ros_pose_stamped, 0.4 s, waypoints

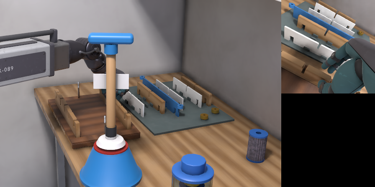R 606 326 77, -4 23 -97, 100 5 -3, 22, tips 15 29 122, 23 66 123, 7 66 123, -8 31 76, -18 31 69. Base. Camera 205 -1125 683, 30 88 -37, 95 -32 2
pose: {position: {x: 0.6061, y: 0.3260, z: 0.0769}, orientation: {x: -0.686, y: -0.718, z: -0.071, w: 0.093}}
gripper: {position: 0.0220}
thumb: {thumb_x: 0.0146, thumb_y: 0.0286, thumb_z: 0.1215}
index: {index_x: 0.0233, index_y: 0.0655, index_z: 0.1233}
middle: {middle_x: 0.0065, middle_y: 0.0658, middle_z: 0.1230}
ring: {ring_x: -0.0082, ring_y: 0.0309, ring_z: 0.0758}
little: {little_x: -0.0181, little_y: 0.0314, little_z: 0.0685}
base: {forward: 0.0000, left: 0.0000, turn_left: 0.000}

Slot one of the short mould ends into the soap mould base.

pose: {position: {x: 0.6530, y: 0.3499, z: 0.1159}, orientation: {x: -0.687, y: -0.725, z: -0.024, w: 0.037}}
gripper: {position: 0.0225}
thumb: {thumb_x: 0.0147, thumb_y: 0.0279, thumb_z: 0.1216}
index: {index_x: 0.0233, index_y: 0.0658, index_z: 0.1221}
middle: {middle_x: 0.0066, middle_y: 0.0657, middle_z: 0.1230}
ring: {ring_x: -0.0092, ring_y: 0.0316, ring_z: 0.0779}
little: {little_x: -0.0179, little_y: 0.0322, little_z: 0.0699}
base: {forward: 0.0001, left: -0.0001, turn_left: 0.000}
